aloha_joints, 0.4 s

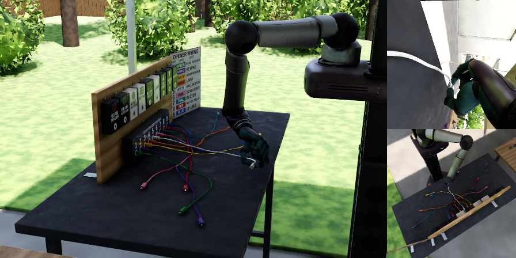R joints -37 91 -35 102 -93 -94 -78, 298 170 39, 6 77 -64, -100 8 0, 1, tips 18 34 107, 19 56 109, 6 44 63, -10 42 56, -22 42 51. Torso joints 902. Base. Camera 82 1642 645, 26 -92 -31, -96 -27 0
[-0.648, 1.582, -0.607, 1.778, -1.616, -1.638, -1.353, 0.02, 0.018, 0.034, 0.107, 0.019, 0.056, 0.109, 0.006, 0.044, 0.063, -0.010, 0.042, 0.056, -0.022, 0.042, 0.051, 0.902, 0.000, 0.000, 0.000]

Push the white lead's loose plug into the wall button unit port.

[-0.614, 1.350, -0.707, 1.916, -1.589, -1.729, -1.179, 0.00, 0.018, 0.042, 0.101, 0.021, 0.044, 0.101, 0.006, 0.044, 0.063, -0.011, 0.043, 0.055, -0.021, 0.042, 0.050, 0.902, 0.000, 0.000, 0.000]
